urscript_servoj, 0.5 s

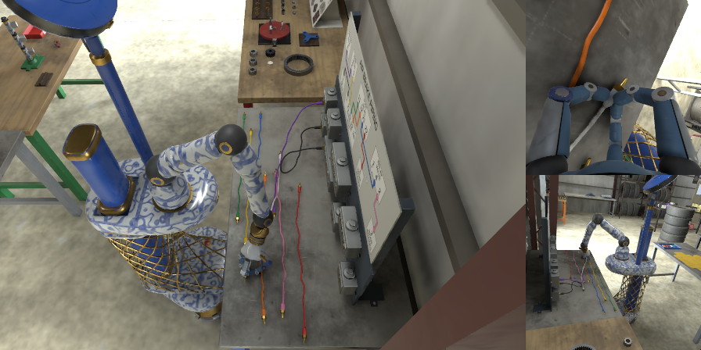R joints 4 49 -18 119 131 -29 23, 360 -262 8, -25 -52 -82, -95 -1 30, 9, tips 0 -14 133, 7 4 127, -10 11 134. Torso joints 572. Base. Camera 475 -745 1305, -4 59 -81, 100 3 -3
servoj([0.0784, 0.8470, -0.3119, 2.0698, 2.2944, -0.5082, 0.4037])
rq_move(239)
set_thumb([0.000, -0.014, 0.133])
set_index([0.007, 0.004, 0.127])
set_middle([-0.010, 0.011, 0.134])
set_torso([0.572])
set_base([0.000, 0.000, 0.0000])

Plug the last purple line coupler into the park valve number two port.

servoj([0.0798, 0.8479, -0.3110, 2.0683, 2.2949, -0.5081, 0.4027])
rq_move(205)
set_thumb([0.000, -0.024, 0.133])
set_index([0.017, 0.010, 0.132])
set_middle([-0.018, 0.013, 0.133])
